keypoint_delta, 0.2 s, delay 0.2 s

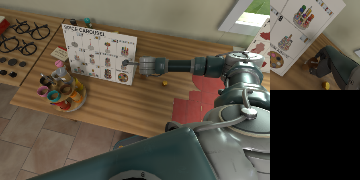R 53 638 419, 0 100 1, 15 -1 99, 22, tips 15 21 124, 14 71 125, 7 44 67, -9 40 59, -21 39 53. Base. Head -17 66. Camera 733, 0 91 41, 100 0 0

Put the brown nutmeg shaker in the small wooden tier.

R487460474510500514499500486t501519496i503482495m500501496r499502498l500501498 B500500500 E501500
